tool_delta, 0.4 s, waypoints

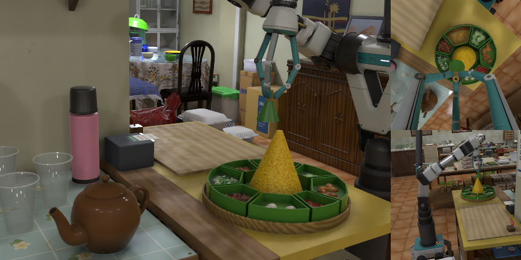R 185 199 1123, -10 99 -8, 58 -1 -82, 11, tips 0 -12 199, 10 7 199, -10 6 199. Base. Camera 463, 1 25 97, 100 -3 0

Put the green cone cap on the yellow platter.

R503539509500499499489t500507498i489494496m510494496 B500500500
